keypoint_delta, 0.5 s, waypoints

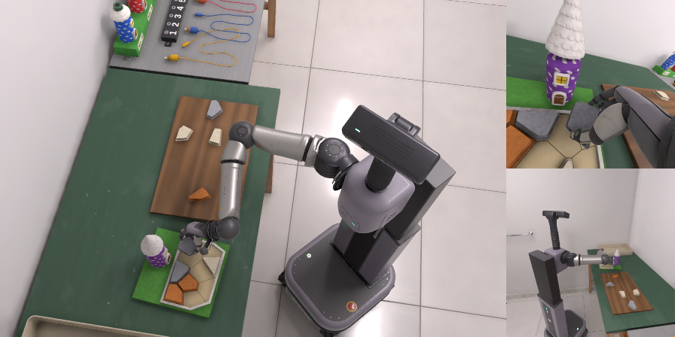R -227 1624 546, -33 88 -34, -71 0 70, 34, tips 13 8 104, 13 72 105, 5 37 53, -8 36 47. Base. Camera 2614, -1 89 45, 100 1 0

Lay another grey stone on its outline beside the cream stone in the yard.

R546520416465500525500500514t500509500i501491500m500500501r500500500 B500500500
